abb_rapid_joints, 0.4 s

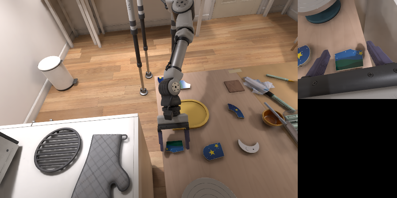R joints -42 82 112 53 -54 -26 124, 1028 222 34, 75 16 -64, 22 -98 1, 85. Torso joints 639. Base. Camera 1246 215 603, -60 -18 -78, -17 98 -9
MoveAbsJ [-42.4,82.3,112.0,53.2,-53.7,-26.3,123.8], vmax, fine, tool0;
g_MoveTo 85.0;
Set_torso [639.4];
Set_base [0.0,0.0,0.0];

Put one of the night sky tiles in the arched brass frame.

MoveAbsJ [-41.8,81.0,112.1,51.4,-53.6,-24.8,124.4], vmax, fine, tool0;
